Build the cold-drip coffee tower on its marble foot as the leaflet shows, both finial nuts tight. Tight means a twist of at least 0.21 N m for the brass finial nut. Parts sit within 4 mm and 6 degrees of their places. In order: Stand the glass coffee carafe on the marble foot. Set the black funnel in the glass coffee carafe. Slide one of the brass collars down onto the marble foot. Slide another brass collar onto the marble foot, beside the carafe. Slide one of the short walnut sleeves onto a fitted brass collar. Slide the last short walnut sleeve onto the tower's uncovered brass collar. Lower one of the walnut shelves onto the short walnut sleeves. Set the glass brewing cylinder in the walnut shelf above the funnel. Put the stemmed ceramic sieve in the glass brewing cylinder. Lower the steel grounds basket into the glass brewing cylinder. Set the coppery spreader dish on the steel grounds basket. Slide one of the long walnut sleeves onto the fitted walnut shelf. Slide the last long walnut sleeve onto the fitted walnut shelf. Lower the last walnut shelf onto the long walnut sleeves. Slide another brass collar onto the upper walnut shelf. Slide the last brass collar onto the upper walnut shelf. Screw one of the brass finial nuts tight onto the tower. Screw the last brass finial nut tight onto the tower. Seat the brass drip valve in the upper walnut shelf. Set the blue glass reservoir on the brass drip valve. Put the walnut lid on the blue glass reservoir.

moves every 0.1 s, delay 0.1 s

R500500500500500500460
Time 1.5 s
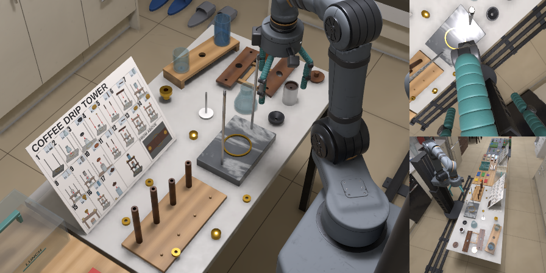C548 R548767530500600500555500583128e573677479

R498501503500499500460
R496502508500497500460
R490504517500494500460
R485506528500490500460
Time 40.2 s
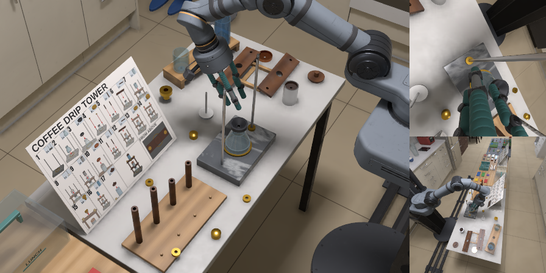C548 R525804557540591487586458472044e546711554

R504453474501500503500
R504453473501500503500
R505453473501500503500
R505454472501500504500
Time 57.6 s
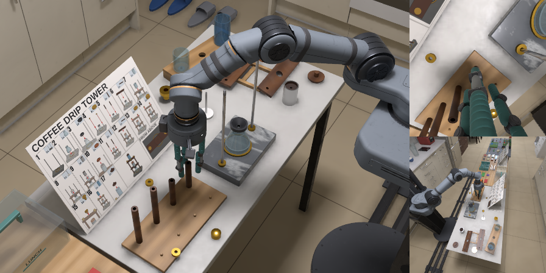C548 R490821507500600500566500575040e541720519

hold
hold
hold
hold
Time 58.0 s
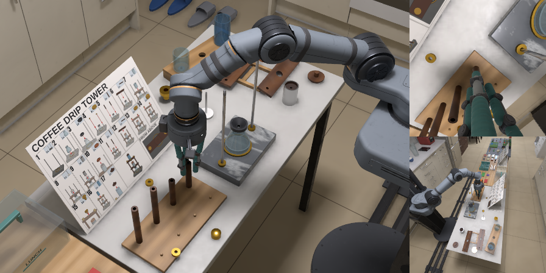C548 R490821507500600500566500575021e541720519

hold
R500499500
R500495500500500500497
R500490500
R500484500
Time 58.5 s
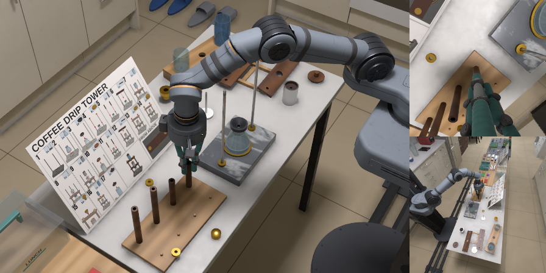C548 R490820507500600500566500575016e541719519

R500479500
R500482500
R500488500
R500494500
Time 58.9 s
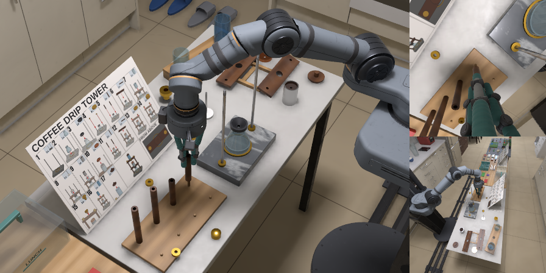C548 R490813507500600500566500575016e543715520

hold
hold
hold
R502495502500499500500
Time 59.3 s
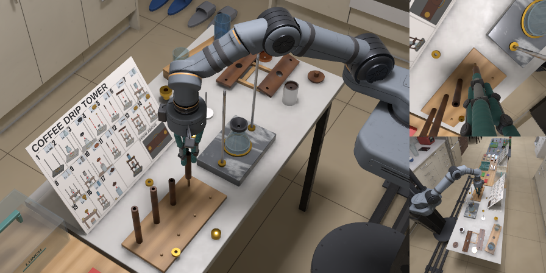C548 R490811507500600500566500575016e543714520

R504487504
R507475508500499500500
R511465512500499500500
R513458515500498500500
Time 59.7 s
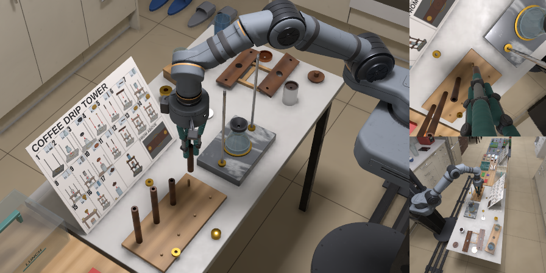C548 R492803509500600500564500576016e546710521

R514454516500497499500
R514452516500497499500
R514452516500498499500
R515452517500498499500
